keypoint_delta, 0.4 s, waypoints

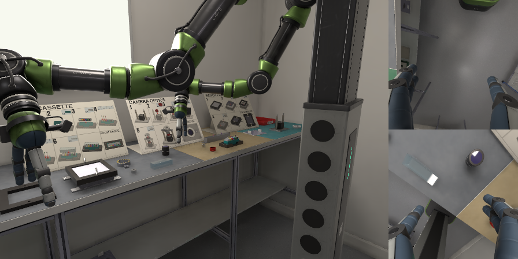R -63 264 1059, 0 100 0, 10 0 100, 112, tips 0 -65 145, 12 64 146, -12 64 147. L -322 214 447, 0 100 0, 75 0 -66, 126, tips 0 75 145, 12 -74 147, -12 -74 147. Base. Camera 379, 0 21 98, 100 1 0

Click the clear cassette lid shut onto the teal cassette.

R434529439426499528577499473t500500500i500500500m500500500 L500500500501500500501500500 B500500500
